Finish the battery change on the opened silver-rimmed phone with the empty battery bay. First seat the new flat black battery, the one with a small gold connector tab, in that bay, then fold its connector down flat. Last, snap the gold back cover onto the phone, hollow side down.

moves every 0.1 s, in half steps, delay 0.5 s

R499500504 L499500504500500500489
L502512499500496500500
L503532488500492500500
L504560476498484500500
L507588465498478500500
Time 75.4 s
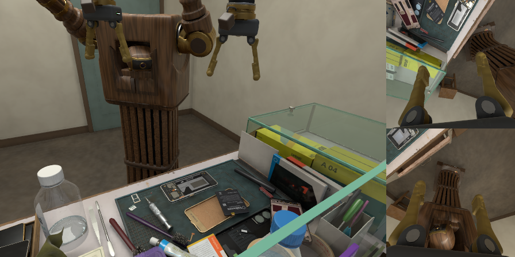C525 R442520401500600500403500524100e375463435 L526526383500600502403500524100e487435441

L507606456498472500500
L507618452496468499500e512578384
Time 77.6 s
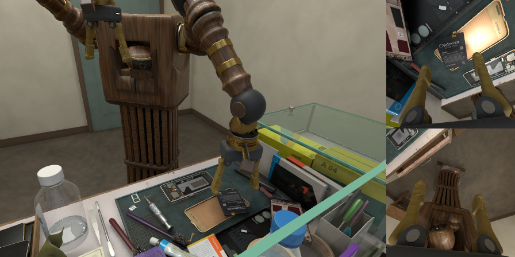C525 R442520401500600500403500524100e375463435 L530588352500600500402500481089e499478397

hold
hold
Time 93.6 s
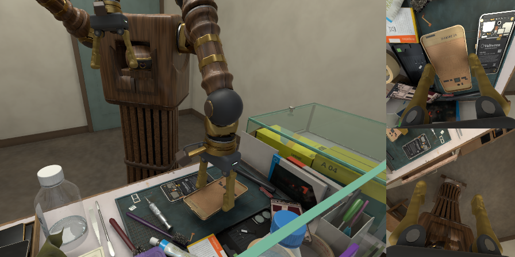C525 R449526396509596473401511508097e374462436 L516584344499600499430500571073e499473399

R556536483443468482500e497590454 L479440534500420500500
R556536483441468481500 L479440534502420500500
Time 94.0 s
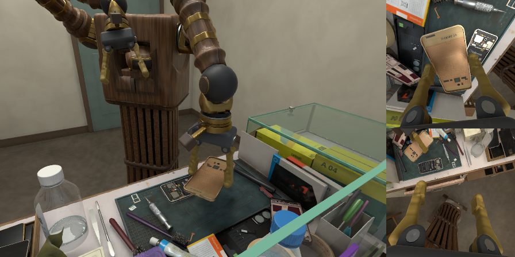C525 R458533391525580446403520485097e375465434 L512574349500600499406500535073e490466405

R556536483438468483500 L481438535500422500500e498474524
R555536485438470483500 L481440535500422500500e507472522
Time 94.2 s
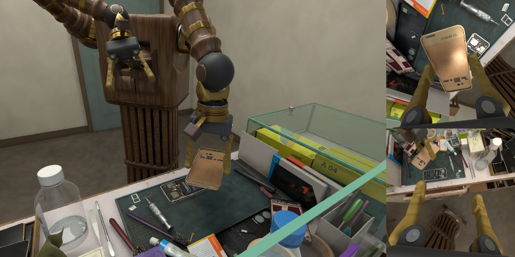C525 R463536390534569436406521473097e376470431 L511569352500600499401500513073e485463408

R553534484441470481500 L482444533500426502500e510474519
R550532488445472482500 L485454527500438502500e512482511
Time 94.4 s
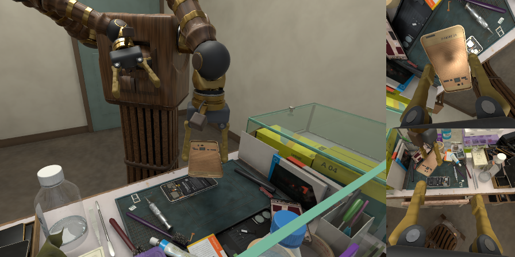C525 R466538388541560431409521465097e376474429 L509566353501600499400500496073e483461410

R544528488450474486500 L489464520502452500500e510492500
R539522485463482491500 L492478515502472500500
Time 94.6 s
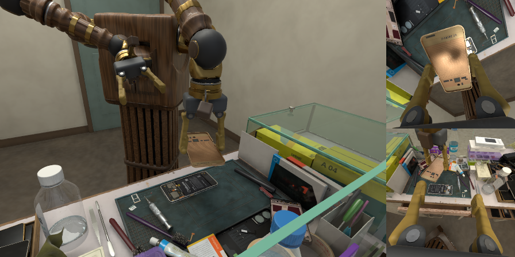C525 R472542386552542426415518450097e377488424 L507560357501600499405501468073e481456416

R536516480479490495500
R535508474
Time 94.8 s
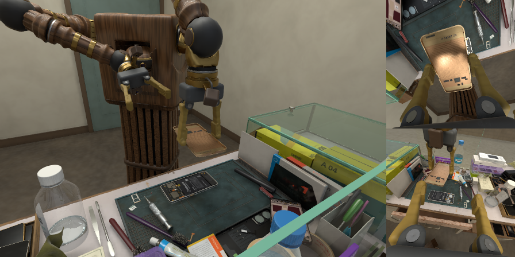C525 R476545384560526425421512441097e377499422 L506555359501600499414500448073e481452420

R536502472496498499500
R534498469
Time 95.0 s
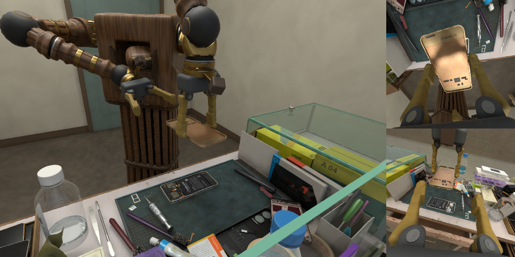C525 R480547383567512427426507433097e378508421 L504551361501600499425500434073e482449422

R531498473
R523498483
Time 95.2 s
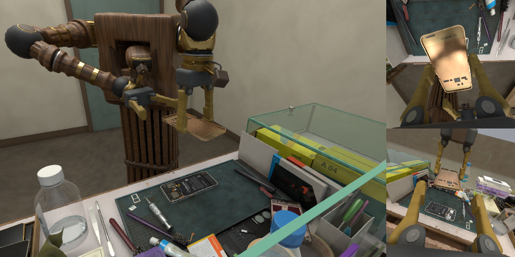C525 R483549381571502430430501429097e379513421 L504549362501600500430500428073e483447423

hold
hold
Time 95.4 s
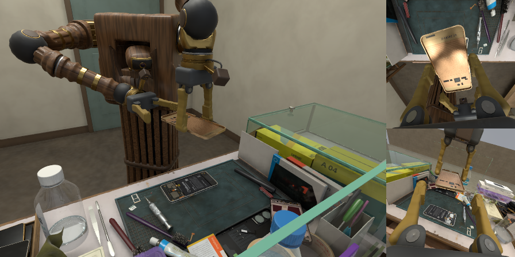C525 R486550379572500431431500428097e382514421 L504549362501600500431501428073e483447423

hold
hold
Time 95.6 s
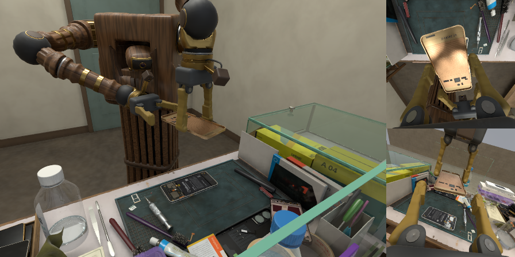C525 R489550376572500431431500428097e385514421 L504549362501600500431501428073e483447423

hold
hold
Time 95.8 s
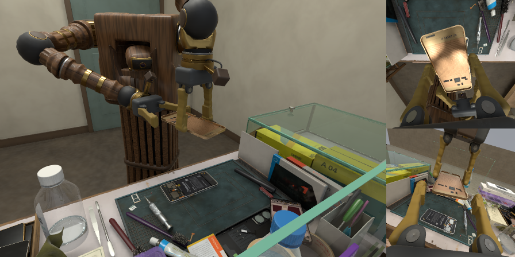C525 R491550374572500431431500428097e386514421 L504549362501600500431501428073e483447423

R502494507
hold
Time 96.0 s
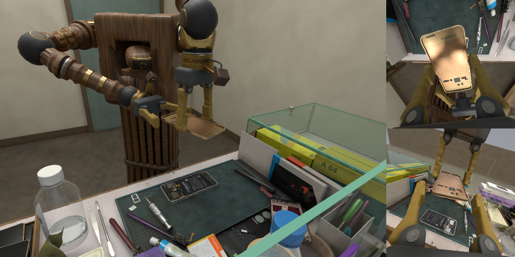C525 R491550374572500431431500428097e386514421 L504549362501600500431501428073e483447423

hold
hold
R501498504500500500470
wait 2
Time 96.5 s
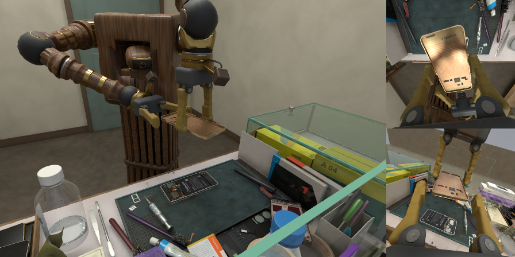C525 R491550374572500431431500428097e386514421 L504549362501600500431501428073e483447423

hold
hold
hold
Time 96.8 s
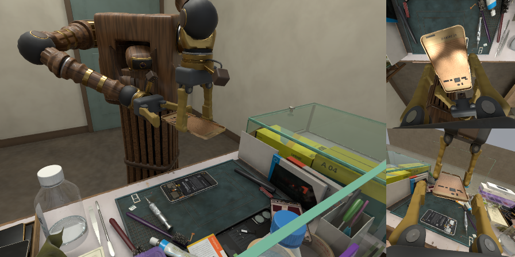C525 R491549374572500431431500428097e386514421 L504549362501600500431501428073e483447423

L500498502500498500527
R503496505500500500490
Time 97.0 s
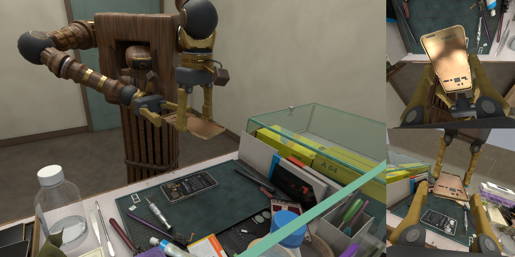C525 R491550374572500431431500428074e386514421 L504549362501600500431501428073e483447423

hold
R501496502
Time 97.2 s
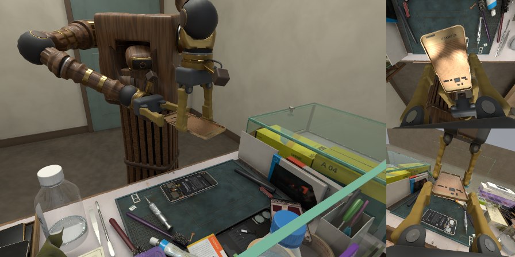C525 R491550374572500430430500428073e386514421 L504549362501600500431501428073e483447423

hold
hold
R501498502503500495500
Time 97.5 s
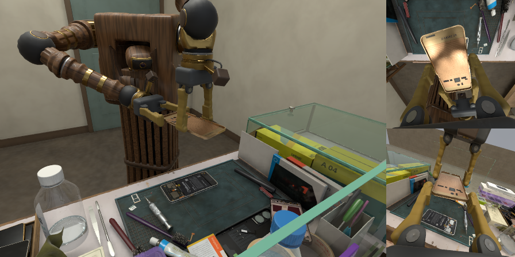C525 R491550374572500431431500428073e386514421 L504549362501600500431501428079e483448423

R501498504514500483500
R501498504533500467500
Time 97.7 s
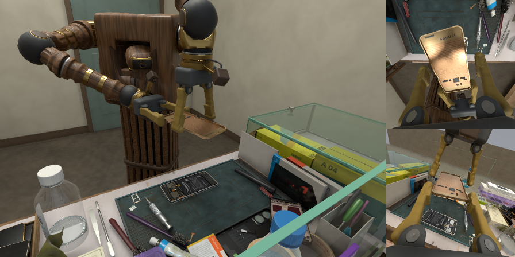C525 R491549375572501431431500428073e386514420 L503549362501600500431501427100e482448423

R499498504552500449500e468568515
R500496502568500434500 L503500503
R500498502582500419500
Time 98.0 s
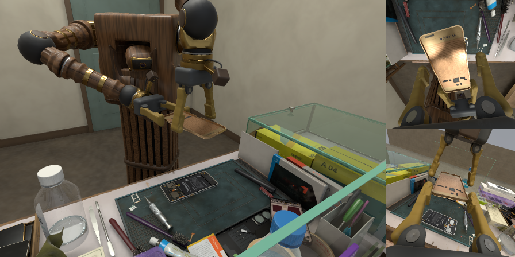C525 R492549374572501431431500428073e386514421 L503549362501600500431501427100e482448423

R501496504590500411500
R501498504595500406500e481612543
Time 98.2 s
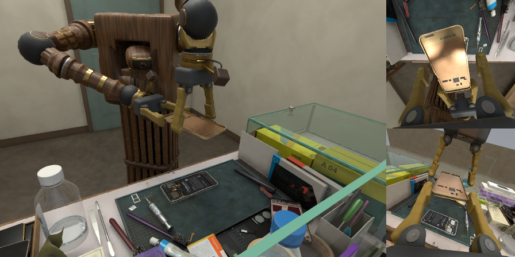C525 R492550374572500430431507428073e385516421 L503549362501600500431501427100e482448423

R499496504596500404500
R499498504597500404500 L501500504500500502500
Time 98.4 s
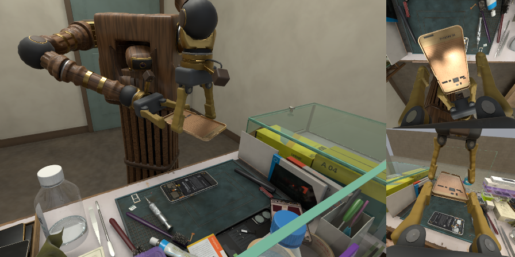C525 R492550374572501430433528431073e383522422 L503549362501600500431501427100e483448423

R500496502596502404500e507604557
R500498502597502404500
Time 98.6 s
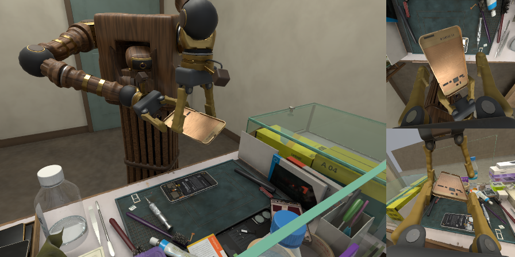C525 R492549374572501431443558442073e381530424 L504549362501600500431501427100e483448423

R501498502597502404500
R499498504597502404500 L501498502
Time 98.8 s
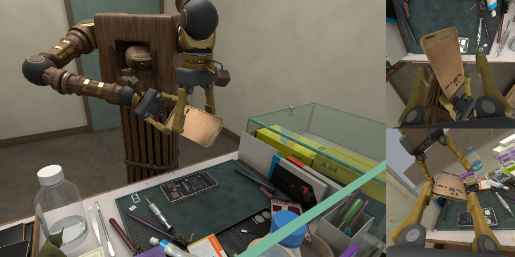C525 R492549374572501431462584462073e379538428 L504549362501600500431501427100e483448423

R501496504595500406500 L501500502
R501496504592500409500e538566557
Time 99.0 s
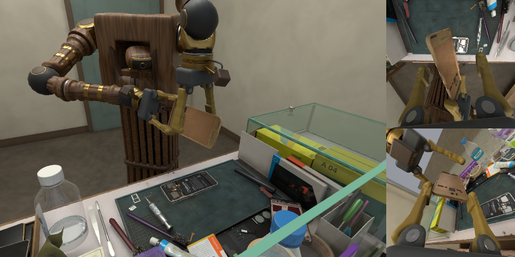C525 R492549374572501431488599488073e379547432 L504550362501600500431501427100e483448423

R501498502584502416500
R500498502576502424500
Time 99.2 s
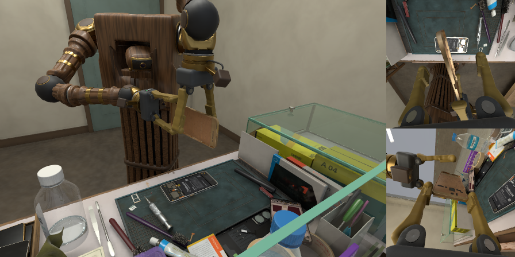C525 R492549374572501431508599509073e380551434 L504550362500600500431500427100e483448423

R500498502565502438500
R501498504549500450500 L501500502
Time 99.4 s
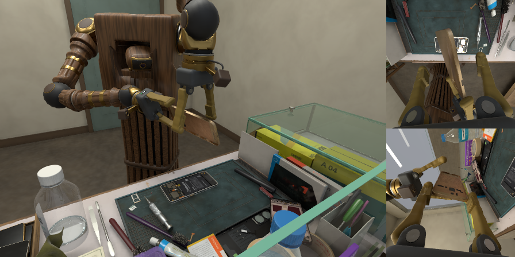C525 R492549374572501431534587536073e382558439 L504550362500600500431500427100e483448423

R501500504535500467500
R503500505519500482500
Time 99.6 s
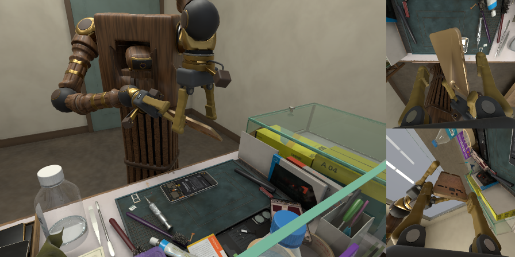C525 R492549374572501431553562557073e385563444 L504550362500600500431500427100e483448423

R501498504508500492500
hold
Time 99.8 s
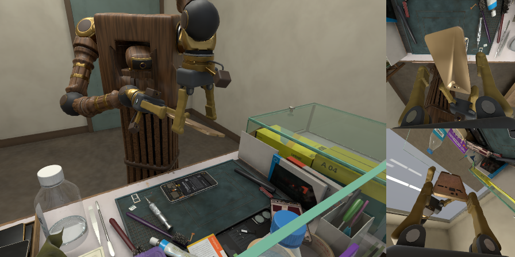C525 R492549374572501431567527569073e390570451 L504550362500600500431500427100e483448423

hold
hold
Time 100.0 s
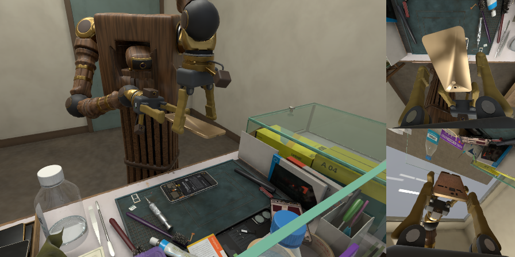C525 R491549374572501431569508572073e392572453 L504550362500600500431500427100e484448423

hold
hold
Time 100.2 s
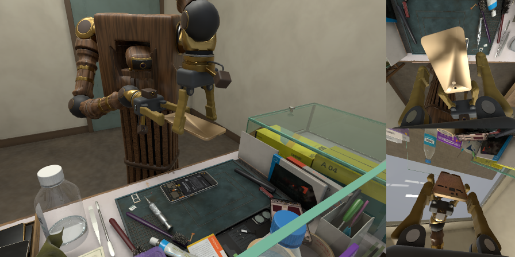C525 R491549374572501431569501572073e392572453 L504550362500600500431500427100e484448422

hold
R501502502
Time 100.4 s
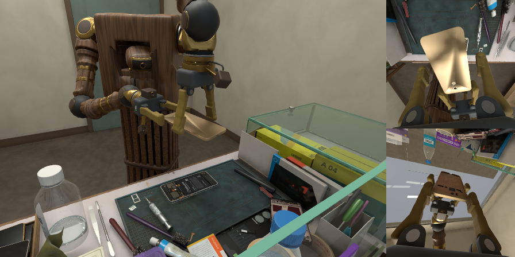C525 R491549374572500431569500572073e392572454 L504550362500600500431500427100e484448422

hold
hold
R503500505
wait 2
R501498504 L501498504500500500482
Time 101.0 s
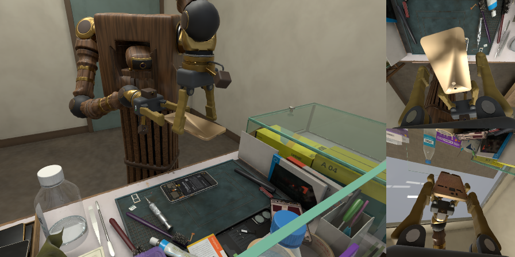C525 R491549374572500431569500572073e392572454 L504550362500600500431500427100e484448422

L503500505
hold
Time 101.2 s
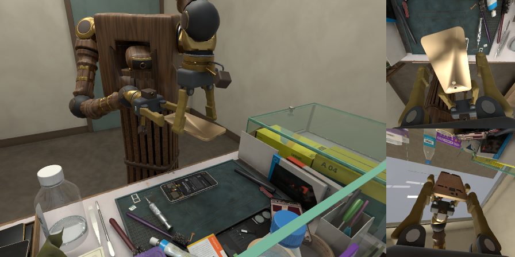C525 R491550374572500431569500572073e392572454 L504550362500600500431500427100e484448422

hold
hold
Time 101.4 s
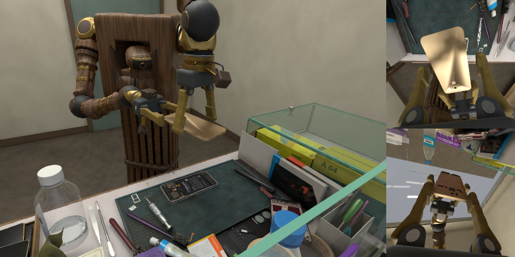C525 R492550374572500431569500572073e393572454 L504550362500600500431500427100e484448422

hold
hold
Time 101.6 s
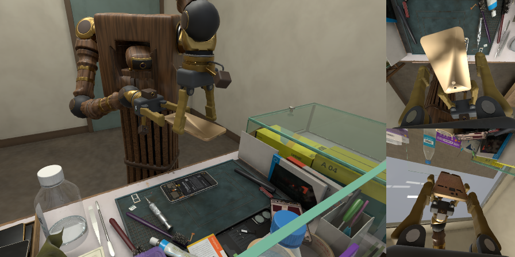C525 R491549374572500431569500572073e392572454 L504550362500600500431500427083e484448422

hold
L500498502500500500486
